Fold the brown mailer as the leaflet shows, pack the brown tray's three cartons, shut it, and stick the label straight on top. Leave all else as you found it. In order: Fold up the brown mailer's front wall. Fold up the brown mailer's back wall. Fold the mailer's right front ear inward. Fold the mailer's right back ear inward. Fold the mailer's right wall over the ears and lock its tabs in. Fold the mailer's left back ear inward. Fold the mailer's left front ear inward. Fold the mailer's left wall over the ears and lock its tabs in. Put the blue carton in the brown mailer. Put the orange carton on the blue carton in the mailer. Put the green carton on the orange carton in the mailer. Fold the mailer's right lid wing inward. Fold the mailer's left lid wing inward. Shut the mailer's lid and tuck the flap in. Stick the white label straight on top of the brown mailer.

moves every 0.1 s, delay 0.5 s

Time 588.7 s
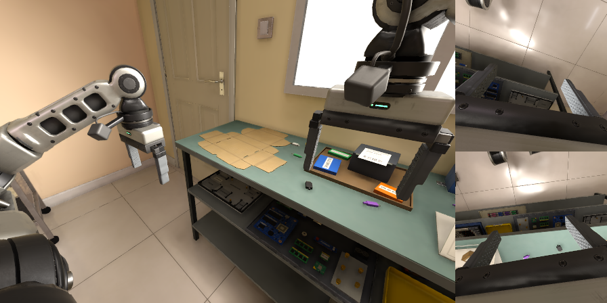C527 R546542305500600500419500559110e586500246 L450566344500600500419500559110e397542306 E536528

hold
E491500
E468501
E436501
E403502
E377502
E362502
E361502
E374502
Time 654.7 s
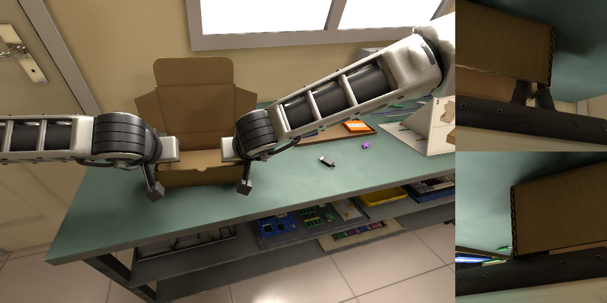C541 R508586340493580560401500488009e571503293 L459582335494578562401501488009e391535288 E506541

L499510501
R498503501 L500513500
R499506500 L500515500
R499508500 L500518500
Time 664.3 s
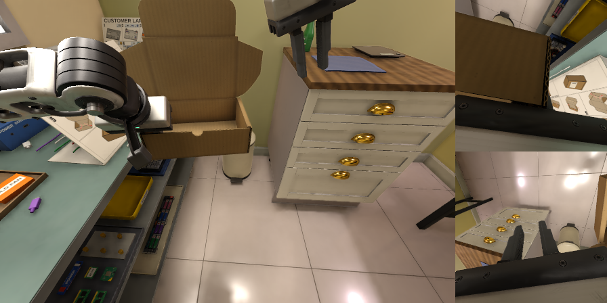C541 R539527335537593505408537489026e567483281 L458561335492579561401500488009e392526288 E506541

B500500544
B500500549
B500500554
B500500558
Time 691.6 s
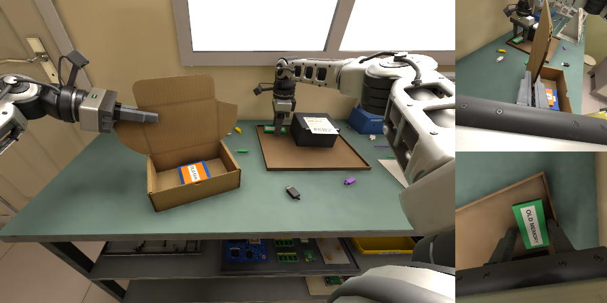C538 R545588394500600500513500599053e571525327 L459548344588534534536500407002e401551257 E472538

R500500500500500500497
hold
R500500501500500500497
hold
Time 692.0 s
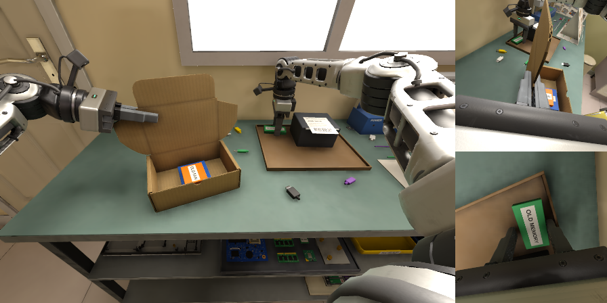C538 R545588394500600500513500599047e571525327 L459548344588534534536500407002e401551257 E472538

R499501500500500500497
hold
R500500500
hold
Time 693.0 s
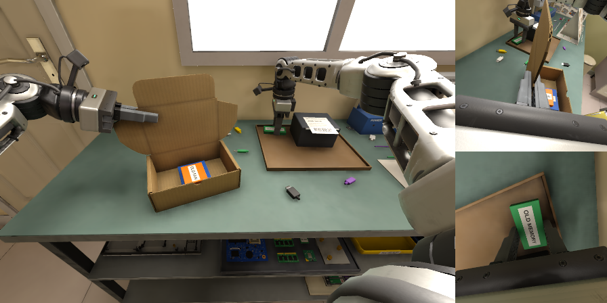C538 R545587394500600500513500599041e571525327 L459548344588534534536500407002e401551257 E472538

R478488456499488500500
R476494453499487500500
R475496452499487500500
R475496452499487500500
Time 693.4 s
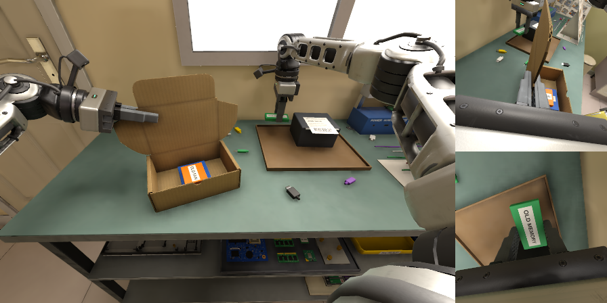C538 R542569389500600501508499600041e575517324 L459548344588534534536500407002e401551257 E472538

R475496453500487500500
R473496454499486500500e503494496
R470496455499487500500e496492500
R463498462499490500500e486489505
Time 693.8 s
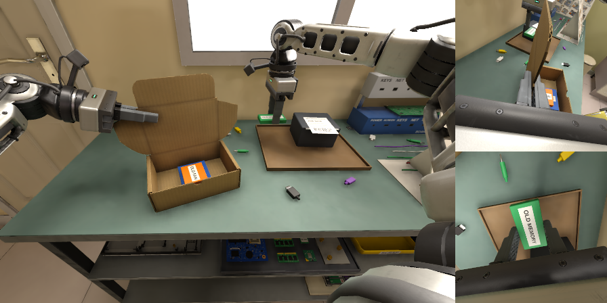C538 R532565369500600500489500599041e584515319 L459548344588534534536500407002e401551257 E472538

R456499470499494501500e474487510
R451501478e464487513
R448502484e457488513
R447502487e453490512
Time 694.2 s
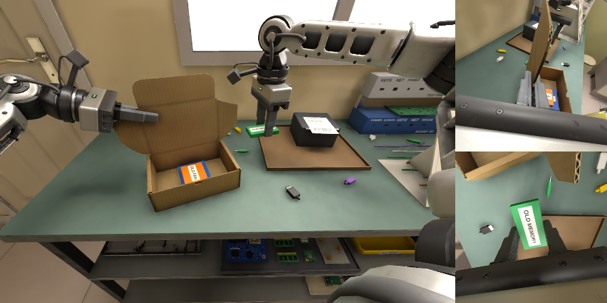C538 R519563347501600501468499595041e586513318 L459548344588534534536500407002e401551257 E472538

R448504488e453492509
R454514490
R462526492
R478534496
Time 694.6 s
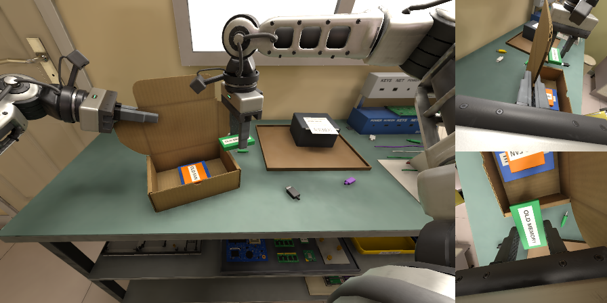C538 R498563338500600500464500593041e571507322 L459548344588534534536500407002e401551257 E472538

R493535499
R500528500
R501518500
R500508500
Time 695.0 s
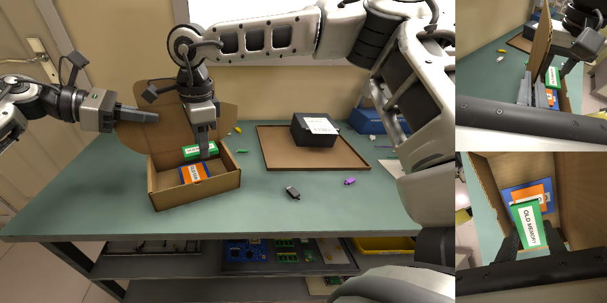C538 R481569334500600500464500593041e552506326 L459548344588534534536500407002e401551257 E472538

R500503501500500500511
R500500500
hold
hold
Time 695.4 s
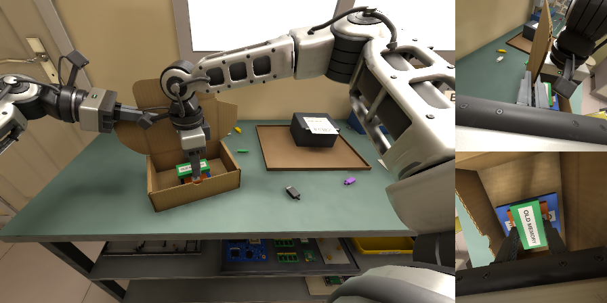C538 R479581334500600500464500593041e549512328 L459548344588534534536500407002e401551257 E472538

hold
hold
R500479501
R502460500500500501460
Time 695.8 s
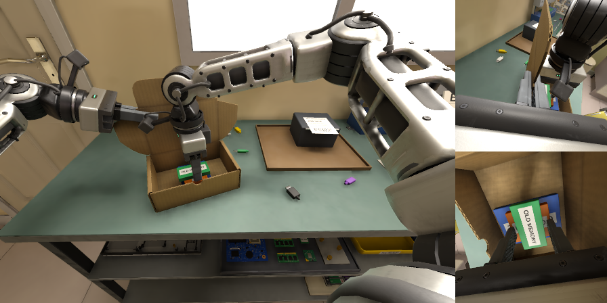C538 R479582333500600500464500593052e549512328 L459548344588534534536500407002e401551257 E472538

R513458496498500505460e526484492
R525468492496500510460
R535477490495500514500
R540484491494500516500
R541488499492499520500
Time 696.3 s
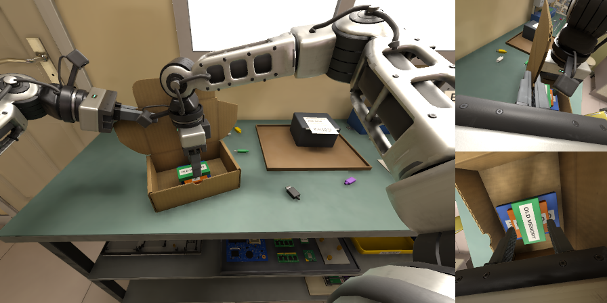C538 R479573334499600500465500593041e551509327 L459548344588534534536500407002e401551257 E472538

R540489508491499523500
R540490514490500524500
R539490517490500524500
R537490519490500525500
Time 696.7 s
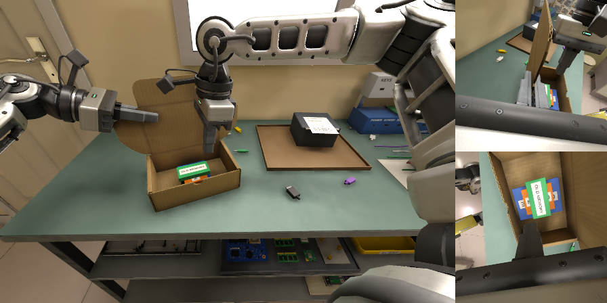C538 R495561330476597492464499593000e575510322 L459548344588534534536500407002e401551257 E472538

R532491523490500525500
R516493532491500521500
R499497541493500517500
R487500545494499515500e473493528
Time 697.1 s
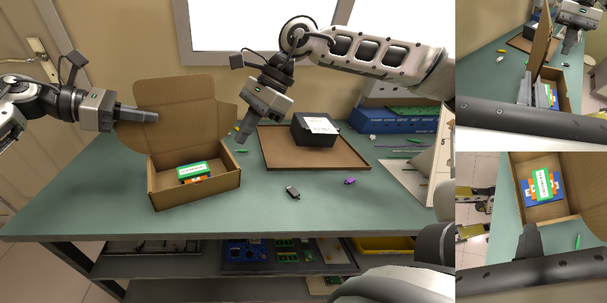C538 R510557335447582480464499593000e600525309 L459548344588534534536500407002e401551257 E472538

R483501546495500514500e468495530
R479500545495500514500e462501531
R475501539495500514500e460505528
R466501518497500509500
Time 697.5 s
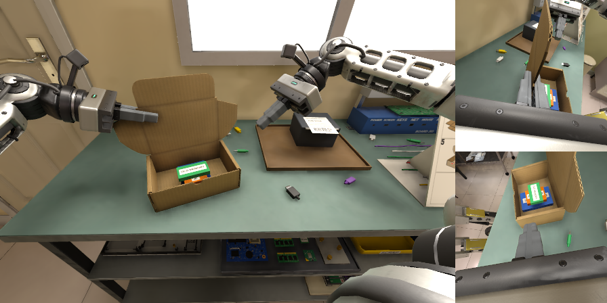C538 R518554348424558471464500593000e603529307 L459548344588534534536500407002e401551257 E472538

R462500496499500504512
R478499482
R498500478500500500527
R502500481
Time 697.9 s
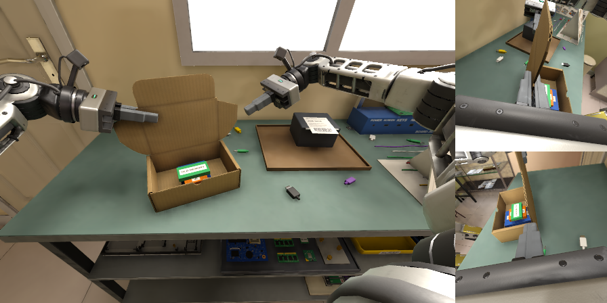C538 R510554367414537466464500593000e587529320 L459548344588534534536500407002e401551257 E472538

R496500483500500499512
R487500483
R481500484
R477500487
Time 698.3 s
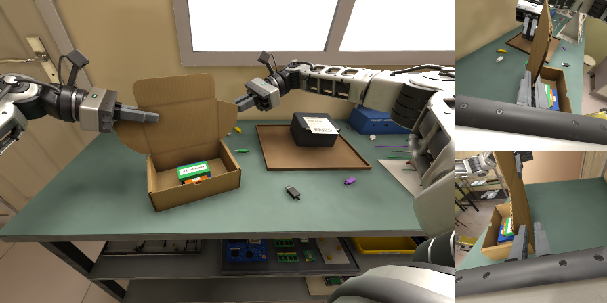C538 R501554362412534467464500593032e587530320 L459548343588534532534500406002e401551257 E472538

R477500490
R478500493
R479500496500500500485e490497506
R483501500e490497506
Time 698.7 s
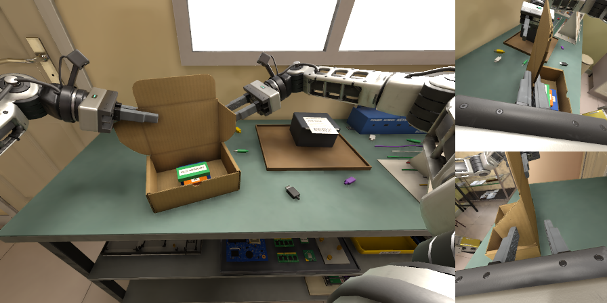C538 R495554355412535467464500593044e590530318 L459548343588534533535500406002e401551257 E472538

R488500503500501500485e491496505
R492501502e495500503
R495500501500500500484e496500502
hold
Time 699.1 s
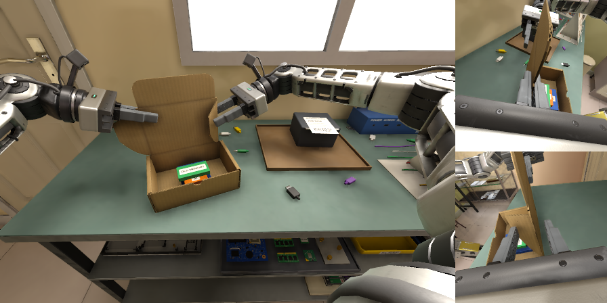C538 R487554353413535466464500593031e586529321 L459548344588534534536500407002e401551257 E472538

hold
R497500502
L501501499500501500500
hold
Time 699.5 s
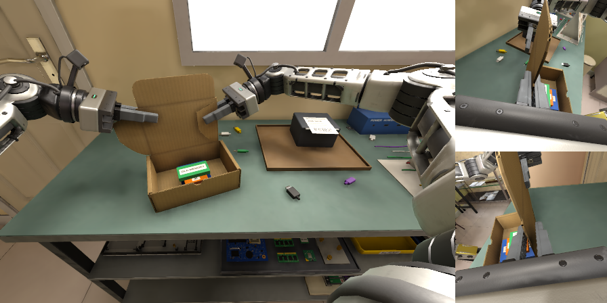C538 R484554353413534466463500593008e583529322 L459548344587534535537500407002e401551257 E472538

R498501502
hold
hold
L500500500500500500500
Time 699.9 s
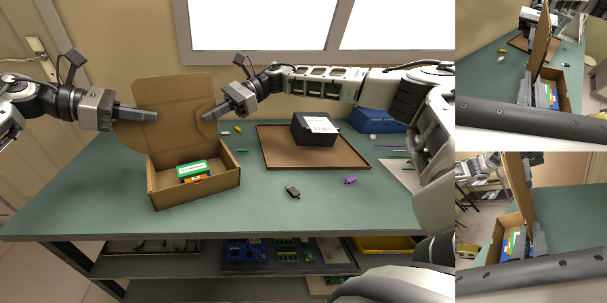C538 R484553353413535465462500593007e583528322 L458548344587534535537500407002e401551257 E472538

hold
hold
L500500500
hold
hold
L500500500
hold
L500500500500500500514
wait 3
L496499499
L480493492500501500500
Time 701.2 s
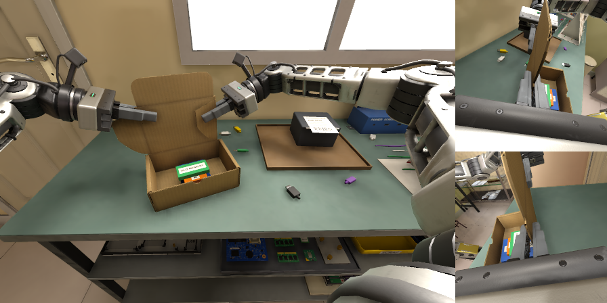C538 R483554353413534464462500593007e583528322 L458548344587534535537500407002e401551257 E472538

L462487486
L453485485
L453489488500500500484
L458502498
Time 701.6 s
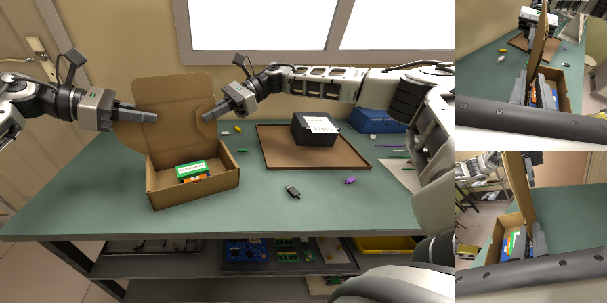C538 R483554353413534465463500593007e583528322 L458548344587534535537500407016e401551257 E472538

L469518508
L498529513
L520530510500500500512
L521519496
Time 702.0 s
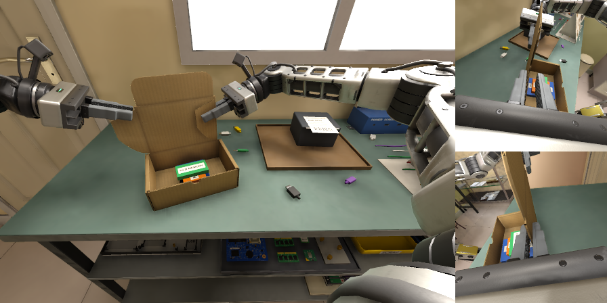C538 R483554353413534466463500593007e583528322 L442543338588534534536500407016e395547251 E472538

L512506484500500500522
L511501484
L515501490500501500511
L521500496
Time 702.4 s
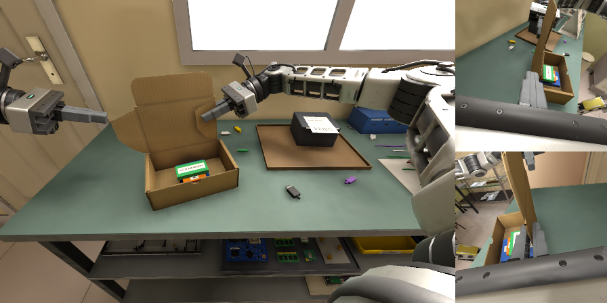C538 R483554353413534466463500593007e583528322 L436552342588534534536500407011e397550253 E472538

L524500501
L525500506
L522500509
L520500511
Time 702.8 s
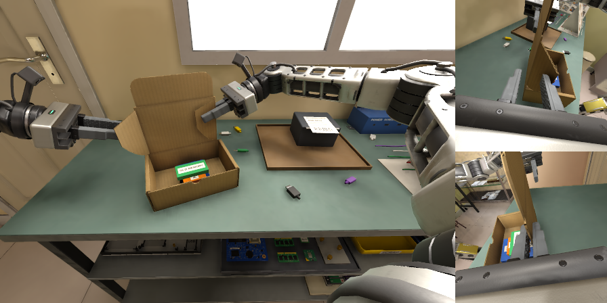C538 R483554353413534465462500593007e583528323 L442554336588534534536500407043e394554248 E472538

L517500511500499500485
L512500510
L507500509500500500472
L505500506
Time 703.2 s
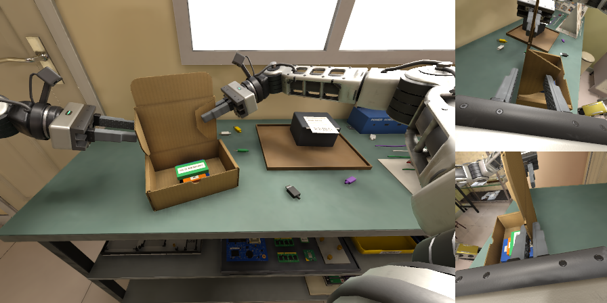C538 R483554353413534466464500593007e583528322 L451554338588534533535500406044e397555251 E472538

L505500503
hold
hold
L501500500500500500492
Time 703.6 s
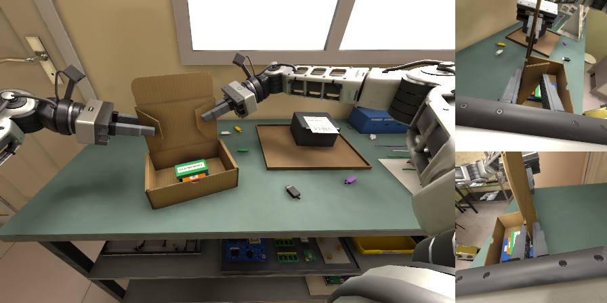C538 R483554353413534465463500593007e583528322 L457554343588534534536500407016e400554255 E472538

L500500501500500500492
hold
hold
hold
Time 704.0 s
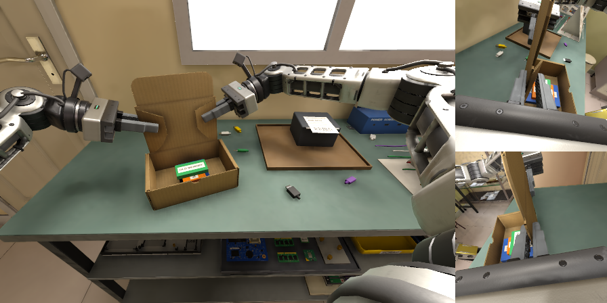C538 R483554353413534466463500593007e583528322 L458554343588534533536500407016e401554256 E472538

hold
hold
hold
hold
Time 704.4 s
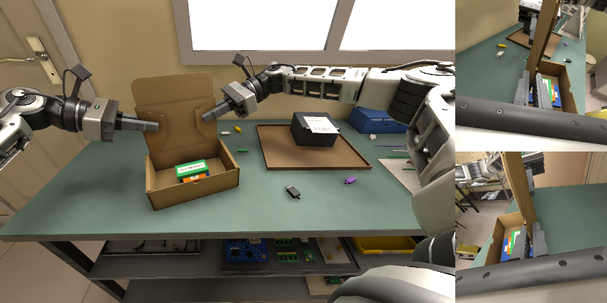C538 R483554353413534465463500593007e583528322 L458554344588534533536500407008e401554256 E472538

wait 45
R503500501500502500523
R509500501500502500539
R517500501
R524498502500500499500
R533491509503500493500
R536481515505500487460
R525469515506500485460
R510461514506500484471
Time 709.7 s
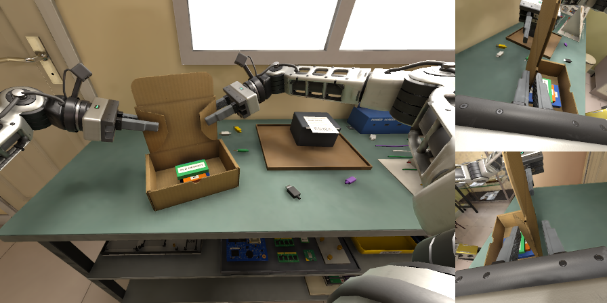C538 R486554353412534466464500593046e586528321 L458554344588534533535500407008e401554256 E472538

R496459512506500483500e474466508
R489462510506500483500e467464508
R486473506506500483500e467468506
R484484502507500483500
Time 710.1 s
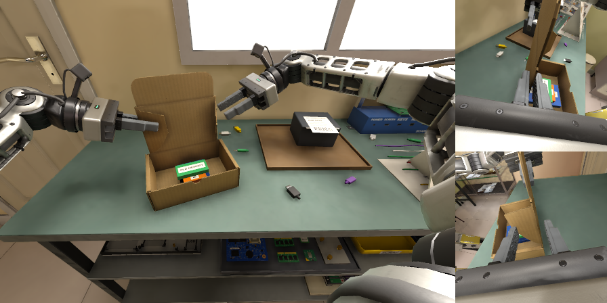C538 R500546359419549469464500593002e589524318 L458554344588534533536500407008e401554256 E472538

R482491499507500483500
R480493498507500483500
R479495498506500483500
R479496497506500483500
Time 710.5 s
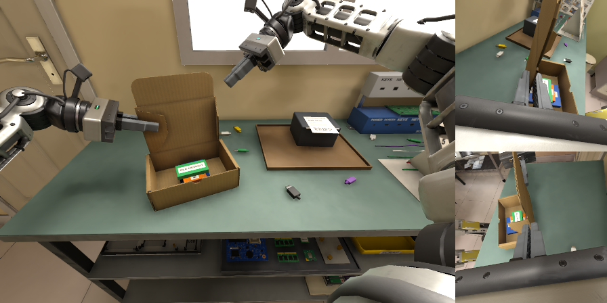C538 R498531363431568474464500593000e576509321 L458554344588534533536500407008e401554256 E472538

R479498496507500483500
R478500494507500483500
R475504491507500483500
R472508487507500483500
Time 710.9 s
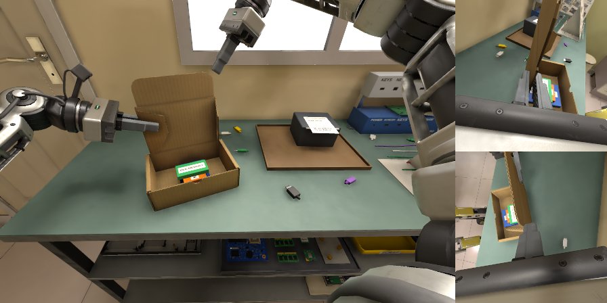C538 R490527362452586482464500593000e561500322 L458554344588534533536500407008e401554256 E472538

R471511485506500483500
R474513483506500484510
R487509482504500491500e484493490
R501505481501500497522
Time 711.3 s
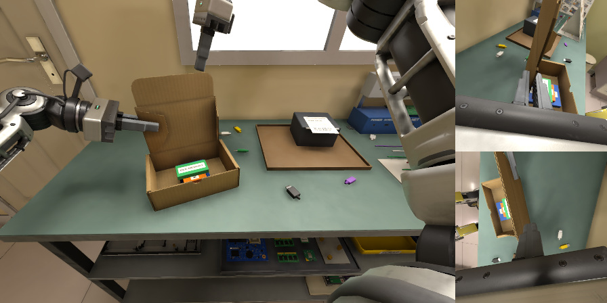C538 R479527359479597492464500593000e544494320 L458554344588534533536500407008e401554256 E472538

R507507484
R504512488499499500511 L499500502500499500495
R503519492 L498499502500499500495
R502524496499500500508 L498498503500498499495
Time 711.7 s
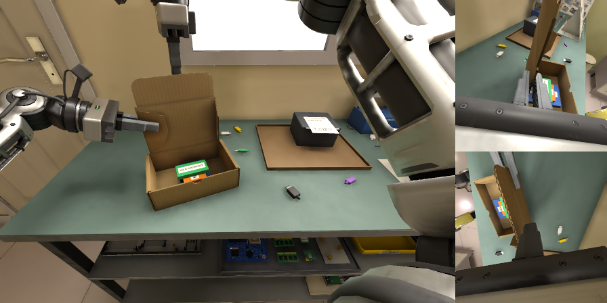C538 R469532352500600500464500593010e530491315 L458554343588534533535500406008e402554256 E472538

R502527497
R502525497
R502516498
R501509499 L499499501
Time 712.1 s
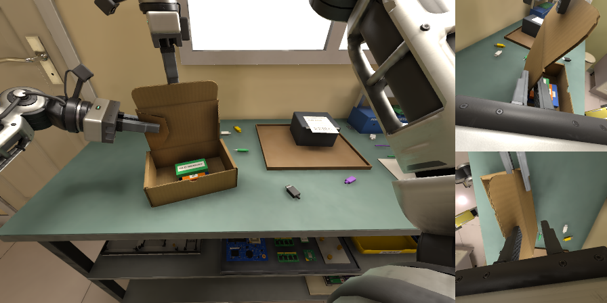C538 R471534348500600501464500593034e535489316 L459554343588535532534500406010e402554257 E472538

hold
hold
L496499498499499500522
L492499494499499500538
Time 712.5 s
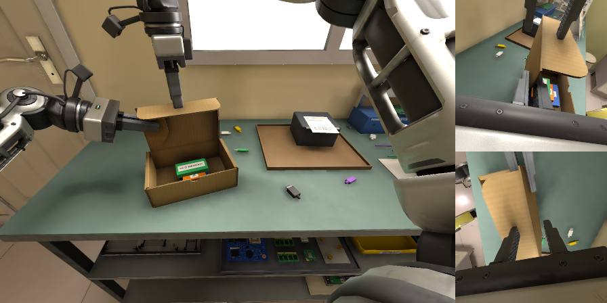C538 R471543346500600500465500594042e537491317 L458554343588534533535501406009e402554256 E472538

L485500489
L479502486
L467505485500500499500
L458510486500500498460
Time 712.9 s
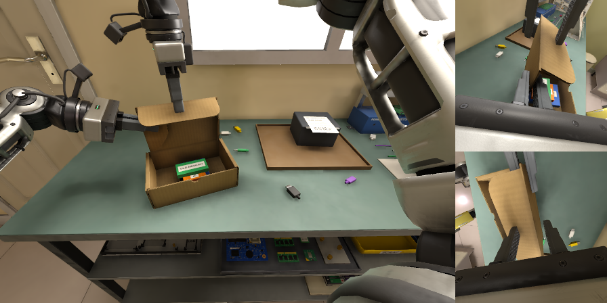C538 R471543346500600500464500593042e537491317 L458554343588535533535501406008e401554256 E472538

L457521496500500498460
R501503499500500501495 L465531508500500499471
R505507490 L485539515500500499500
R508511481 L505542517501500499500
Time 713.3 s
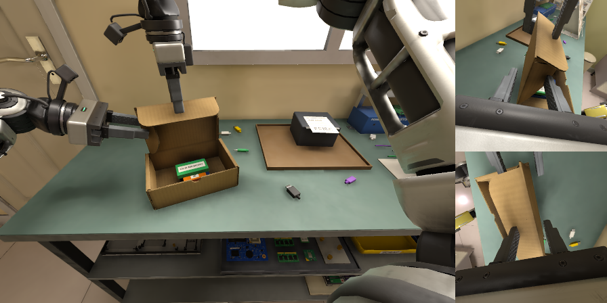C538 R471543346500600500464500593042e537491317 L451554338588534534536500407046e396555250 E472538

R510515477502499501500 L525537517
R510518477504499501507e520492496 L538527518500500500500
R509521478507500503500 L546515519
R508523481510500504500 L546506518
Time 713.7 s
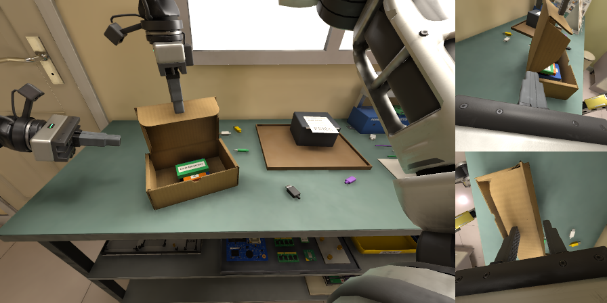C538 R472544344500600500465500594037e539491317 L434566339588532534536500407000e397558250 E472538

R507523484513500505500 L533501509
R505521488514500505500 L516500499
R503517492511500504500 L505500496
R502513495508500503500
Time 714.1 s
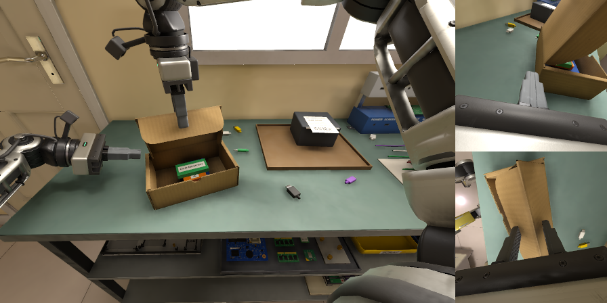C538 R476550335499600504464496593044e547488316 L446578346589531534535500407000e406563256 E472538

R502512496507500503500
R502513496507500503500
R501513497508500503500e499502501
R501512498508500504503e499504503
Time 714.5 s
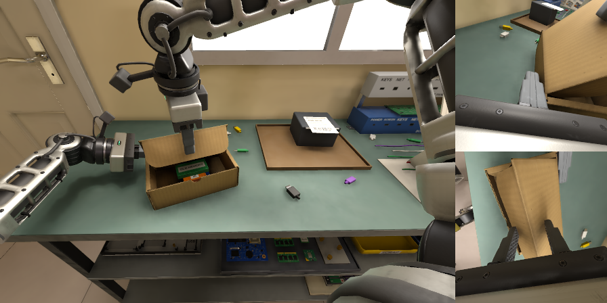C538 R478559328492597523465475590045e552485313 L457579349589531534536500407000e409564258 E472538

R500513498507500504500e497502502
R500512499506500503500
R500508499
hold
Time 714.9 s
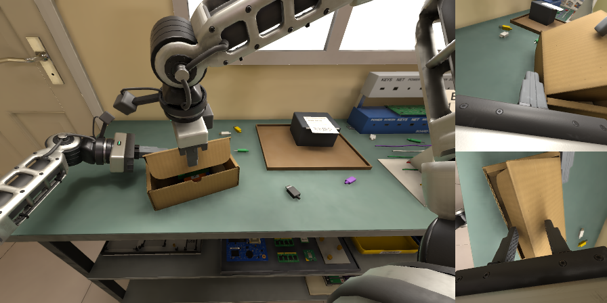C538 R479563326487593534466463587045e552484312 L458579348589531534536500407000e409564258 E472538

R499502501500500500500
R499501501
hold
R500501500499500500523
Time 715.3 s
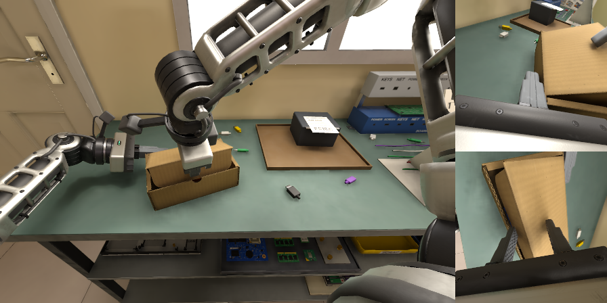C538 R480568325483588544468453582049e551484312 L458578348589531534536500407000e409564258 E472538

R501504497
R503507493500500500500
R503510493
R502513493
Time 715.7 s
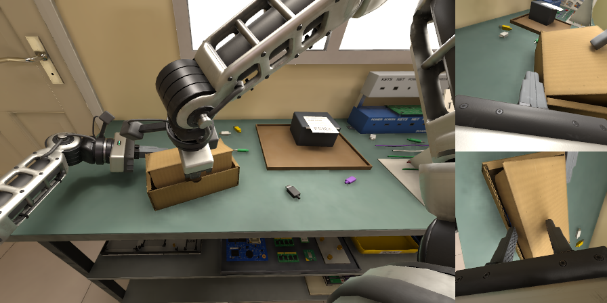C538 R480568325483588544468453582049e550484312 L458578348589531534536500407000e409564258 E472538

R501514496
R501514497e495509508
R500513498e497512511
R500511499e498512510
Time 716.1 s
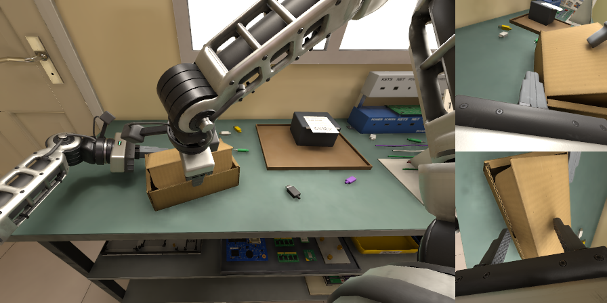C538 R480571323483588544468452582073e549484312 L458579348589531534536500407000e409565257 E472538

R500506500
hold
hold
R505480501500500500460
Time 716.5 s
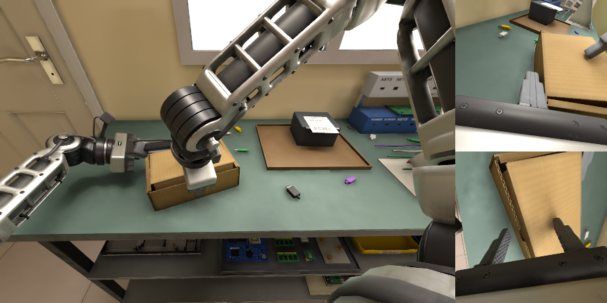C538 R481576322483588544468453582072e547488316 L458579348589531534536500407000e409565257 E472538

R512461503500500500460 L499497501500501501500
R526461506500500500466 L497482503503506505500
R539472509e559507492 L495468504505510510500
R546479510e565522494 L495465496506512513500
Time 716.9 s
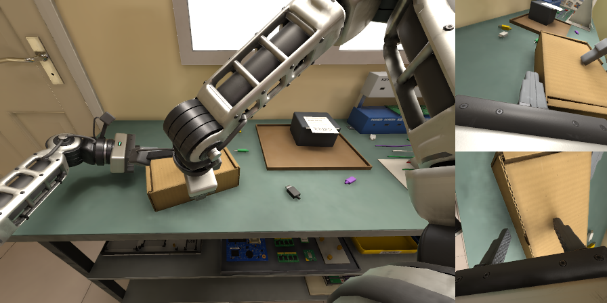C538 R481578322483588544468453582072e547490317 L458579348589531534536500407000e409565257 E472538

R547480510e565534494 L496469485505513513500
R547480510e561539489 L497473475505514513500
R544481510e552541487 L499476468506514513500
R528488506e529528492 L499479464506513513500
